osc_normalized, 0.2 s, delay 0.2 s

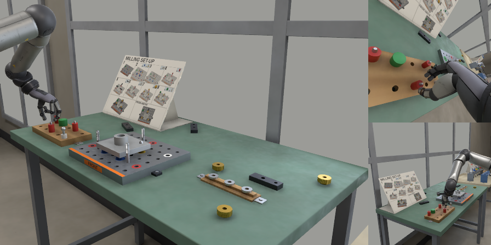R 443 -69 78, 0 0 -100, 51 -86 0, 28, tips 13 19 104, 20 60 106, 5 59 106, -9 34 56. Base. Camera -369 -1129 421, 83 49 -28, 51 -86 0

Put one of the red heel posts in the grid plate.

[-0.001, -0.007, -0.005, 0.000, 0.000, 0.000, 0.32, 0.000, 0.000, 0.000, 0.000, 0.000, 0.000, 0.000, 0.000, 0.000, 0.000, 0.000, 0.000, 0.000, 0.000, 0.000]
